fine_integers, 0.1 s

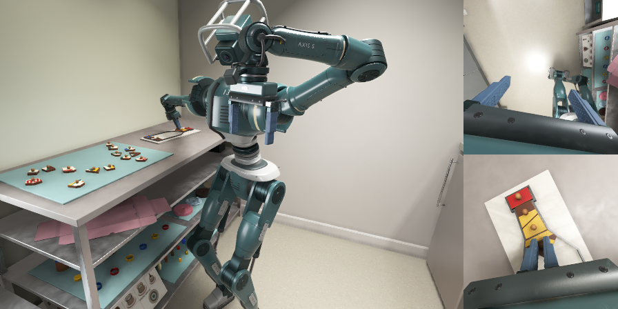R -149 -795 913, -41 -1 -91, -5 100 1, 11. L 318 375 1180, 0 0 -100, 0 -100 0, 110. Base. Camera 755 809 1335, -62 -71 -32, -76 65 3
-14948,-79463,91333,667,-27236,40,1085,31797,37513,117959,-31415,-29,-23,11000,0,0,0

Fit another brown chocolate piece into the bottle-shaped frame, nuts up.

-14861,-79514,90833,628,-27239,33,865,31809,37508,117959,-31411,-27,-23,11000,-16,-8,0
